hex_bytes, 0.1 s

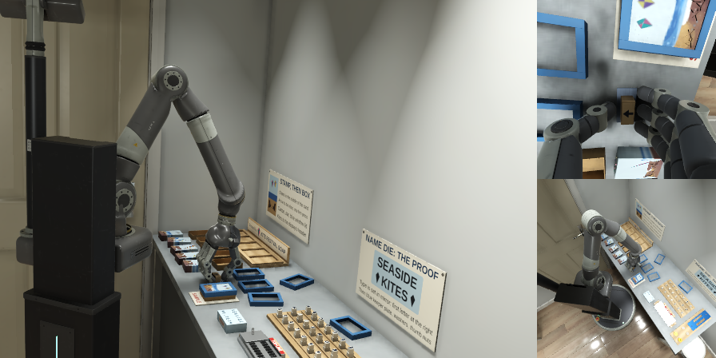R -125 631 1612, -11 99 -5, -90 -12 -42, 31, tips 0 -28 176, 30 24 178, 0 27 178, -30 25 178. Base. Camera 658, 1 18 98, 100 -7 0

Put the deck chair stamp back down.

800800800800800800C17800800800800800800800800800800800800800800800
